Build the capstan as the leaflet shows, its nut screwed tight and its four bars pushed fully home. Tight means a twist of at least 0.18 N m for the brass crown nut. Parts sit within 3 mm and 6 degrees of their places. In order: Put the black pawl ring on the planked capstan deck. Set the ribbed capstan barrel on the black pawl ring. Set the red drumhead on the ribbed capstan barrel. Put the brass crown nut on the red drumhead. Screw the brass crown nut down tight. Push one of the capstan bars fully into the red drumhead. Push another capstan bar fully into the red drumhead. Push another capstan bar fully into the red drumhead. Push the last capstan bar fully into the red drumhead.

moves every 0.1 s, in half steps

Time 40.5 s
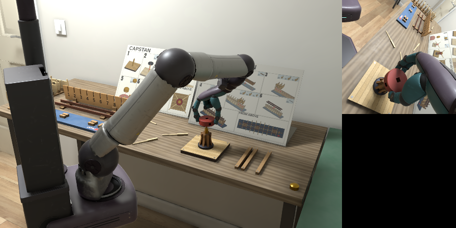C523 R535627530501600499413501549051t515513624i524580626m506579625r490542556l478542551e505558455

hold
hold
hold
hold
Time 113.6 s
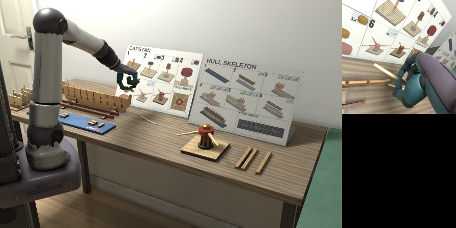C523 R459627608509599492587496549000t517536606i519556608m506545564r490542558l479541552e409540517

R597492407500512500500
R599496408500512498500
R599498410500510498500
R601502410500510498500
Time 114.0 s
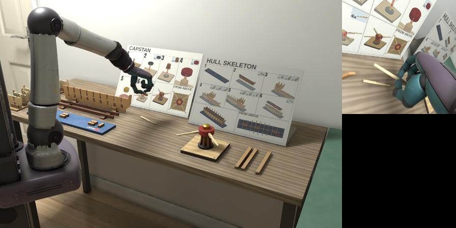C523 R476627592508599492590496543000t517536606i519556608m506545564r490542558l479541552e408539511

R603504410500510498500
R603506410502512498500
R604510413502512498500
R604512415502512498500
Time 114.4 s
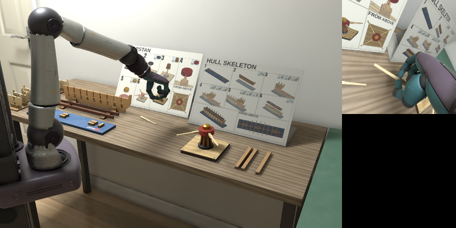C523 R493628577508599492593495536000t517536606i519556608m506545564r490542558l479541552e410539510

R606516417500510498500
R606520417500510498500
R605524419500510498500
R603530421501512496500
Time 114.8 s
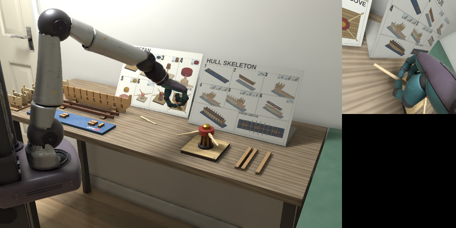C523 R512631563508599492595495531000t517536606i519556608m506545564r490542558l479541552e417541512

R603534423501512496500
R592540429500510498500
R572542440500510498500
R545536458
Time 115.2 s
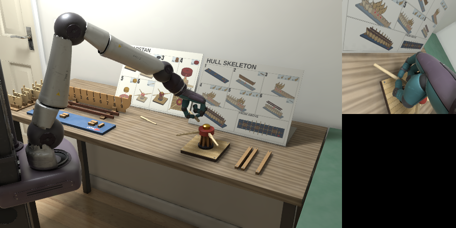C523 R528638551509599491597494525000t517536606i519556608m506545564r490542558l479541552e428544514

R520522477
R507506491500502498500t501503498r499501499
hold
hold
